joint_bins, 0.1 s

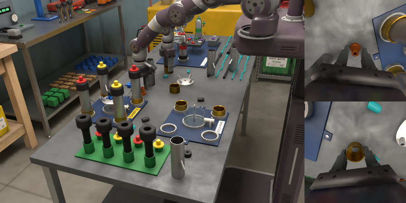R joints 2 71 25 53 0 30 -42, 534 -203 28, 0 0 -100, -65 76 0, 52. L joints -12 82 25 25 0 47 -22, 572 83 29, 0 0 -100, 55 83 0, 39. Torso joints 868. Base. Camera 5 1271 681, 35 -80 -48, -93 -37 -6

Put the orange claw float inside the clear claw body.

128 128 128 128 128 128 128 124 128 126 130 129 126 125 129 37 128 128 128 128
